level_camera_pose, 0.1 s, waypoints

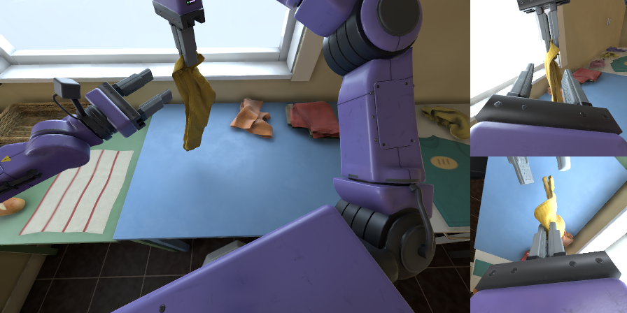R -104 209 397, 0 100 0, -68 0 73, 7. L -174 243 341, 67 -7 74, 71 37 -61, 52. Base. Head -24 57. Camera 1433, 0 84 54, 100 0 0
R474552349500600500432500573007 L456561335567493574571537439052 B500500500 E500500

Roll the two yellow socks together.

R474552349500600500432500573004 L456561335567494574570537440052 B501500500 E501500
